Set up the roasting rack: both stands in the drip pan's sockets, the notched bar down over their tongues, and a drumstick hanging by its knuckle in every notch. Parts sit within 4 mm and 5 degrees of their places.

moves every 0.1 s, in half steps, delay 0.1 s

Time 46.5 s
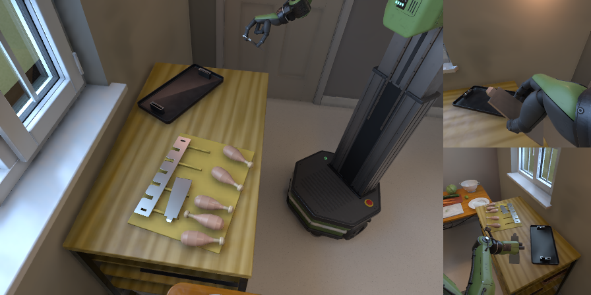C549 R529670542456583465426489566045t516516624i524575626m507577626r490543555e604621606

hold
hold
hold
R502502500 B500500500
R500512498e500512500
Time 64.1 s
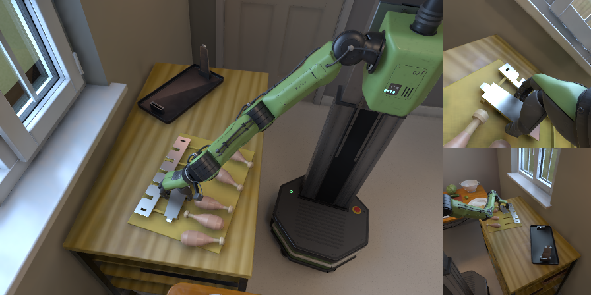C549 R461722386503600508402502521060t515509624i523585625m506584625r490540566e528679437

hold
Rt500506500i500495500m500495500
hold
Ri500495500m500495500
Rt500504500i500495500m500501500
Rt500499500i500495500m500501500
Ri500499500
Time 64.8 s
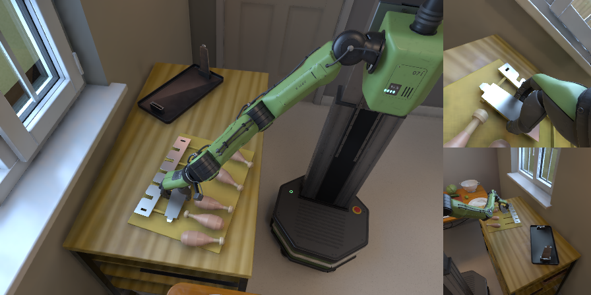C549 R461722386503600508402501521051t515514624i523579625m506580626r490540566e528679437

Rt500506499i500498499m500495499r500500499
Rt501515498i500495499m500492498r500500497
Rt501521497i499492499m500490498
Rt501519497r500500497
Rt501519497i499490499m500490498r500500497
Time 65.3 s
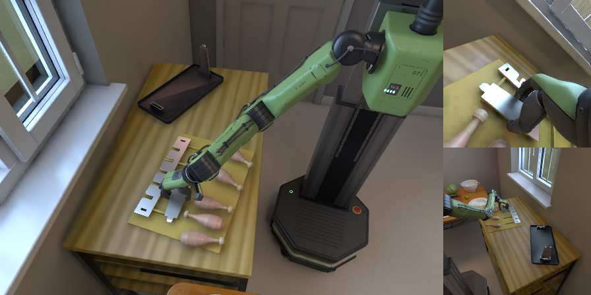C549 R461722386503600508402501521048t515516624i524578625m506579625r490540564e528679437

Rr500500497
Rr500500497
Rr500500497
hold
R500498498r500501497
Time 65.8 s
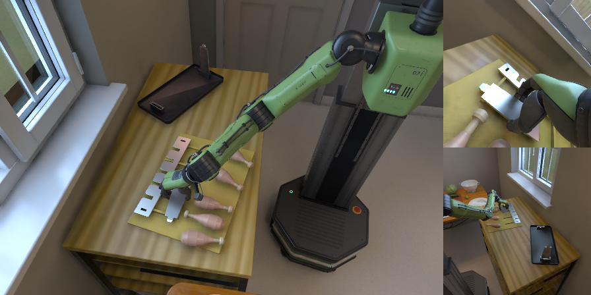C549 R461722386503600508402501521048t515516624i524577625m507579625r490540559e528679437

R502492498
R502476498
R500456498500502504500r499501499
R501448494495502509500
R503456490486500518500
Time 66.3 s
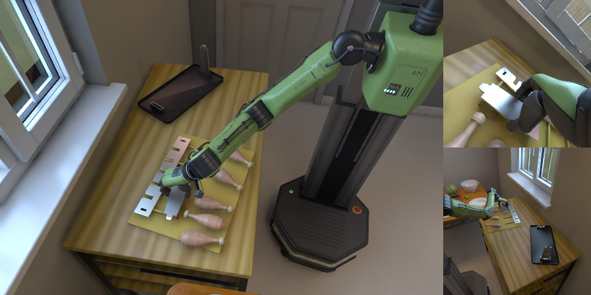C549 R461716385501600507402499522048t515516624i524577625m507579625r490542556e527678438

R506468487479500522500
R506474485475500521500
R506476483473498521500
R506480483471498521500
R506482483471496519500
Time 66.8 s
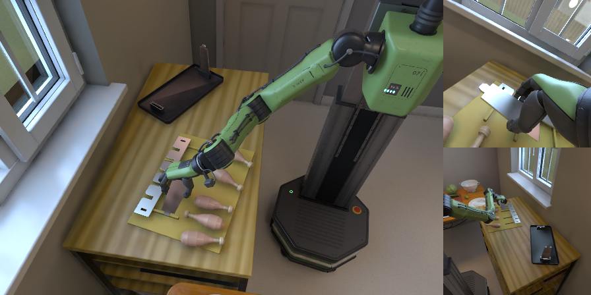C549 R461708381483598488404486523048t515516624i524577625m507579625r489542556e527679447

R506484485472496517500
R506484485470494514500
R504484486468494512500
R504486486470494510500
R501486488475492507500
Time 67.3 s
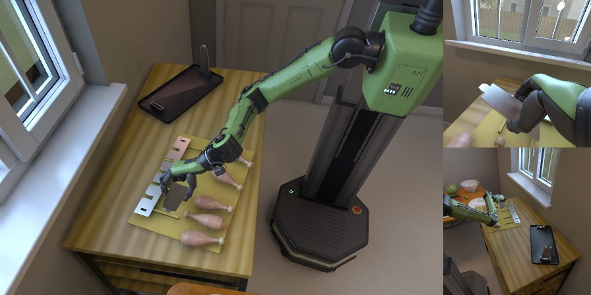C549 R462703376471586458405479524048t515516624i524577625m507579625r489542556e526679459

R499490490479494505500
R499494494486496502500
R500496496494498501500
hold
hold
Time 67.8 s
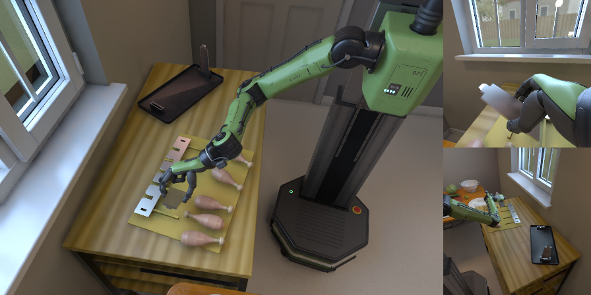C549 R462701373470578445405479522048t515516624i524577625m507579625r489542556e525677464

Rt503519497m499490498r500501499
hold
B500500497
B500500488
B500500475
R500500504 B500500462
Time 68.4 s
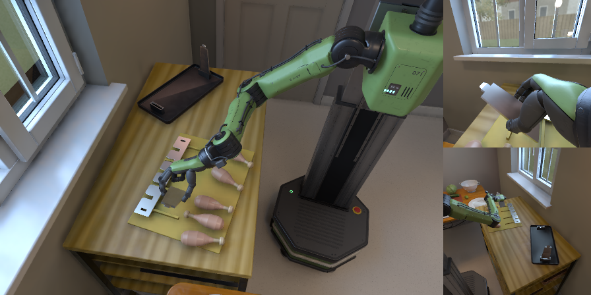C549 R461701375469578446405479524048t516515624i523577625m506578625r489543555e525677466

B500500451
Rt500520497 B500500441
R502498502 B500500434
B500500429
B500500427
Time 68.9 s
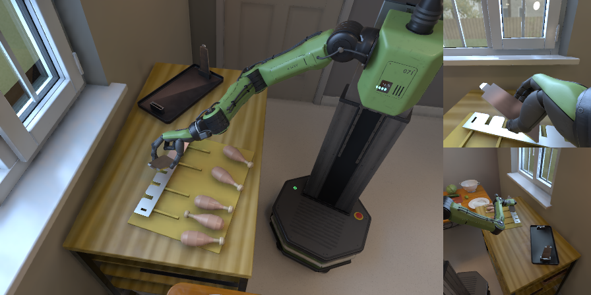C549 R448701412459578453412479542048t516515625i523577625m506578625r489543555e529676488

B500500426
B500500428
B500500431
B500500438
B500500446
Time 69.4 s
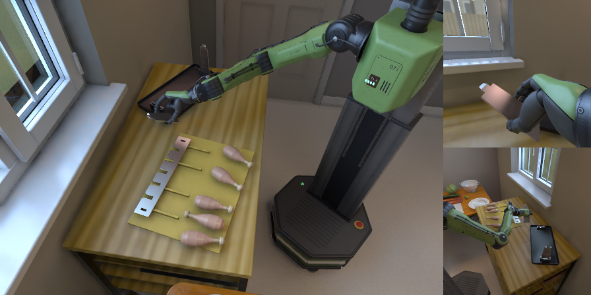C549 R443701461449578464425479563047t515515625i523577625m506578625r489543555e541676517

B500500457
R500498498 B500500468
B500500481
R500498496
R499498496
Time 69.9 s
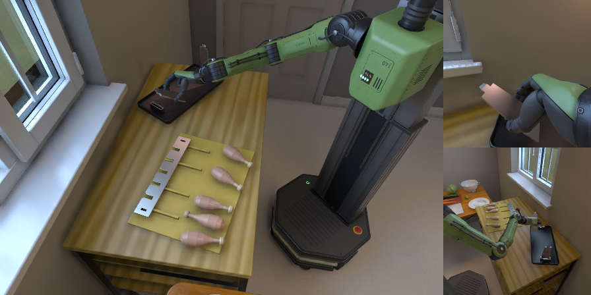C549 R447701495443578474437479575047t515515625i523577625m506578625r489543555e551676530

hold
hold
hold
R500498500
R494498501495498505500
